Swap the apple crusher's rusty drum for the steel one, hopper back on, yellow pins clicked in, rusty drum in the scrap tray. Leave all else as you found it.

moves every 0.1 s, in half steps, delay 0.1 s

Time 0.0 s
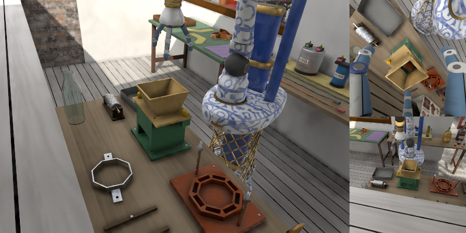C533 R500579488500600500577500436142t500418647i571541647m429541647e572520526

hold
R490504498498504498500t500506500i495497500m505497500
R474512493496508498500t500512500i490494500m510494500
R459522486494512496500t500511500i490494500m510494500
R449528482492516494500t500509499i491495499m509495499
R441530481490518494500t500506500i491495500m509495500
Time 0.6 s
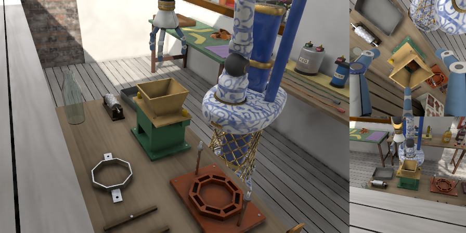C533 R494583486503600497572496431124t500430647i560535647m440535647e568520522

R439532483490518494500t500505500i490495500m510495500
R441532481490518494500t500506500i490494500m510494500
R443530481490520494500t500507500i490494500m510494500
R443530481490520494500t500508500i490494500m510494500
R443530481490518494500t500508500i490494500m510494500
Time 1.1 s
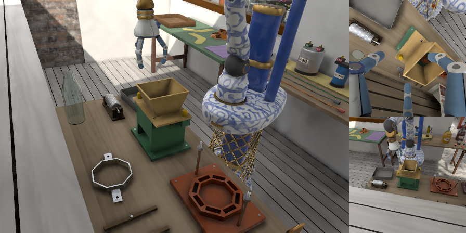C533 R478591481508599488558485420095t500440647i546527647m454527647e553524511

R447528484492516494500t500508500i490494500m510494500
R456522488494514496500t500508500i490494500m510494500
R472514493496508498500t500508500i489494500m511494500
R490506496t500510500i489494500m511494500
Rt500512500i489494500m511494500
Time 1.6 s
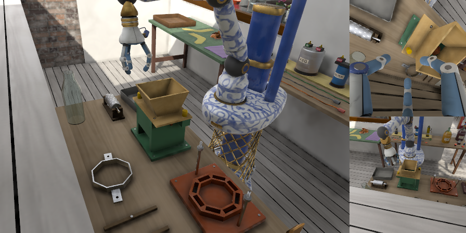C533 R467597477511598482548479415063t500453647i531518647m469518647e541531505

Rt500512500i495497500m505497500
Rt500512500i495497500m505497500
Rt500513500i496498500m504498500
Rt500502499i496498499m504498499
Rt500509497i486492494m514492494
